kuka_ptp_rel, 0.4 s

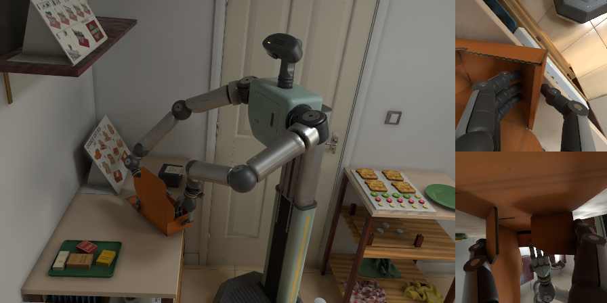R joints 67 34 -128 42 -7 74 -54, 541 -248 895, -22 81 -54, -97 -25 1, 126, tips 0 -83 141, 23 76 146, 0 78 144, -23 79 144. L joints 68 12 -101 89 -57 -28 85, 478 -60 901, 18 -21 -96, -25 93 -25, 29, tips 0 24 144, 23 -23 146, 0 -22 146, -23 -21 146. Torso joints 903. Base. Camera 1047 1286 1972, -45 -78 -44, -88 46 8

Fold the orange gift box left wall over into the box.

R: SET_thumb({thumb_x 0.0, thumb_y -0.8, thumb_z -1.2})
R: SET_index({index_x 0.0, index_y 0.2, index_z -1.0})
R: SET_middle({middle_x 0.0, middle_y 1.1, middle_z 0.0})
L: GRIP(9.9)
L: SET_thumb({thumb_x 0.0, thumb_y -4.1, thumb_z -1.0})
L: SET_index({index_x 0.0, index_y 2.0, index_z -0.2})
L: SET_middle({middle_x 0.0, middle_y 1.0, middle_z -0.2})
L: SET_ring({ring_x 0.0, ring_y 3.3, ring_z -0.9})
